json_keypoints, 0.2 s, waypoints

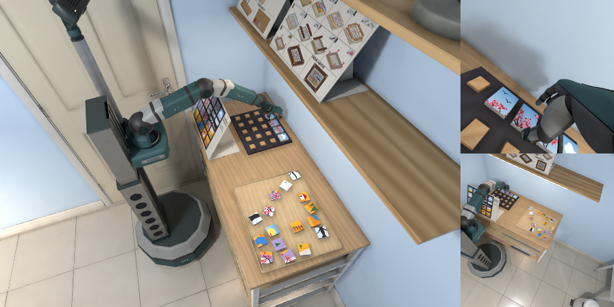R 810 53 56, 1 8 -100, 100 -6 0, 36, tips 15 11 124, 15 82 125, 6 44 70. Base. Camera 162 -1058 1227, 19 62 -76, 93 -36 -6
{"arm": {"points": [809.0, 43.2, 176.0, 781.9, 54.4, 56.3, 838.3, 51.0, 56.5], "thumb": [14.8, 11.5, 124.3], "index": [15.2, 82.4, 125.5], "middle": [6.5, 43.5, 70.3]}, "base": [0.0, 0.0, 0.000]}

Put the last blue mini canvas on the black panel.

{"arm": {"points": [797.5, 20.1, 183.7, 770.0, 34.2, 64.3, 826.6, 28.3, 64.2], "thumb": [15.0, 11.9, 124.3], "index": [15.2, 82.2, 125.5], "middle": [6.5, 43.6, 73.7]}, "base": [0.1, 0.0, 0.000]}
